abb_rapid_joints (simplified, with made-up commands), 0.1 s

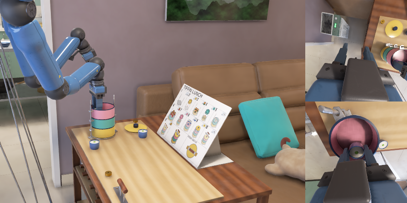R joints -45 24 79 0 -103 41, 434 137 959, 0 0 -100, 7 -100 0, 47. L joints 22 7 126 0 -108 -23, 484 382 1098, 41 16 -90, 2 -99 -17, 51. Torso joints 798. Base. Camera 3 -1484 1539, 39 87 -31, 91 -40 3
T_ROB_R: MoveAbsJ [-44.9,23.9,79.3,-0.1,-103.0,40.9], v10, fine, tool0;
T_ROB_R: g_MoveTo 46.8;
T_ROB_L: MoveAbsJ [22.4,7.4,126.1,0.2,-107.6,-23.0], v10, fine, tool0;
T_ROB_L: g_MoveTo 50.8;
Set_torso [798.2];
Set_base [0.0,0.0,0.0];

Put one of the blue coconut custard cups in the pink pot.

T_ROB_R: MoveAbsJ [-44.9,24.0,79.4,-0.1,-103.1,40.7], v10, fine, tool0;
T_ROB_R: g_MoveTo 61.8;
Set_base [0.1,0.0,0.0];
